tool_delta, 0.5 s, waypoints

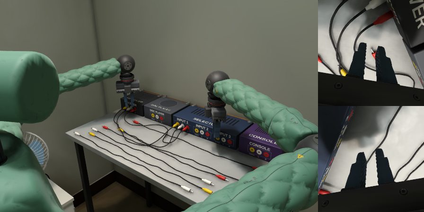R 198 566 1014, 0 100 0, 1 0 -100, 17. L -174 569 1346, 0 100 1, 100 0 10, 17. Base. Camera 1431, -2 40 92, 100 5 0

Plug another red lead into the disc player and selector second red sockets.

R609615518500500568500 L458523520501499433500 B500500500
